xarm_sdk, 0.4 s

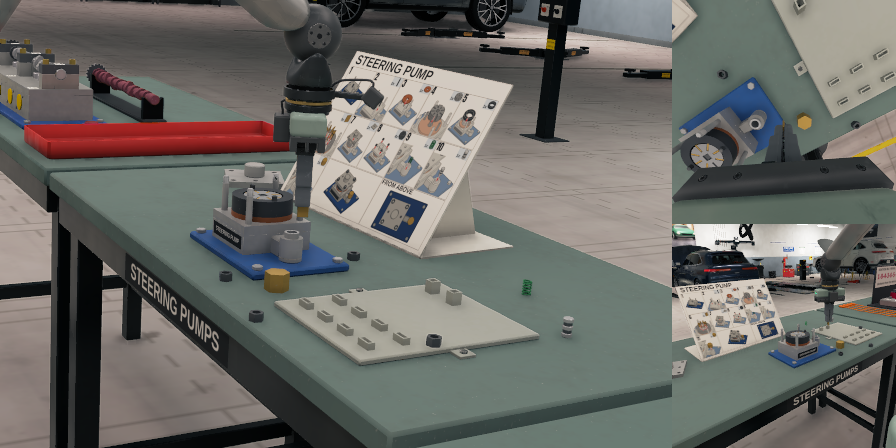R 541 -120 113, 1 0 -100, -47 -88 0, 1. Base. Camera -196 -1389 460, 51 82 -25, 86 -51 7
arm.set_servo_cartesian([540.7, -119.7, 113.3, -180.0, -0.4, -27.8])
arm.set_gripper_position(11)
base.move(0.0, 0.0, 0.0)

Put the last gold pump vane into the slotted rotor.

arm.set_servo_cartesian([539.7, -30.3, 134.0, -179.9, -0.2, -10.7])
arm.set_gripper_position(3)
